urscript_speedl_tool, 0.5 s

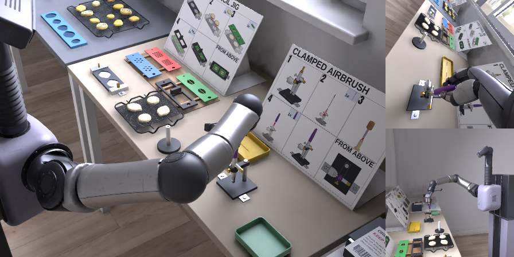R 103 817 1005, 0 100 -2, 1 2 100, 7, tips 12 29 104, 19 50 105, 4 49 106, -8 35 47. Base. Camera 972, -1 61 80, 100 1 0

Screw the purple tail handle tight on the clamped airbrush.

speedl(in_tool([0.001, 0.000, 0.000, 0.01, 0.00, 1.80]), a=5)
rq_move(255)
set_thumb([0.002, 0.000, 0.001])
set_index([0.000, 0.000, 0.000])
set_middle([0.002, 0.000, -0.001])
set_ring([0.000, 0.002, -0.002])
set_base([0.000, 0.000, 0.000])
